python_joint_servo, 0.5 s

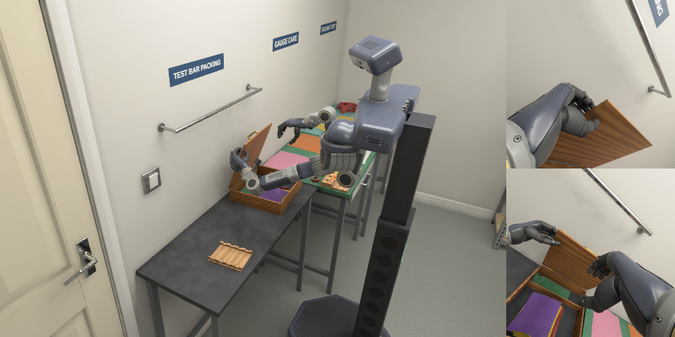R joints 2 14 1 135 5 -90 -3, 454 -194 1148, 38 2 -93, 92 5 38, 47, tips 15 16 124, 21 78 125, 4 78 125, -12 79 122, -28 81 109. L joints -57 55 107 66 58 -67 -48, 614 -58 1097, 32 -94 7, -90 -33 -29, 16, tips 15 -31 125, 21 -61 126, 4 -62 126, -13 -63 121, -28 -64 109. Torso joints 707. Base. Camera -185 1228 1831, 44 -76 -48, -86 -50 1
right.servo_j([0.030, 0.239, 0.021, 2.357, 0.092, -1.565, -0.060])
right.gripper.move(0.047)
right.move_thumb(0.015, 0.016, 0.124)
right.move_index(0.021, 0.078, 0.125)
right.move_middle(0.004, 0.078, 0.125)
right.move_ring(-0.012, 0.079, 0.122)
right.move_little(-0.028, 0.081, 0.109)
left.servo_j([-1.001, 0.966, 1.862, 1.148, 1.011, -1.172, -0.838])
left.gripper.move(0.016)
left.move_thumb(0.015, -0.031, 0.125)
left.move_index(0.021, -0.061, 0.126)
left.move_middle(0.004, -0.062, 0.126)
left.move_ring(-0.013, -0.063, 0.121)
left.move_little(-0.028, -0.064, 0.109)
torso.move(0.707)
base.move(0.000, 0.000, 0.000)

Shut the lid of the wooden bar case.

right.servo_j([0.031, 0.269, 0.021, 2.343, 0.093, -1.592, -0.058])
right.gripper.move(0.048)
right.move_thumb(0.015, 0.015, 0.124)
right.move_middle(0.003, 0.079, 0.125)
left.servo_j([-1.001, 0.867, 1.871, 1.079, 1.153, -1.356, -1.025])
left.gripper.move(0.015)
left.move_thumb(0.015, -0.032, 0.124)
left.move_index(0.021, -0.062, 0.126)
left.move_ring(-0.012, -0.062, 0.121)
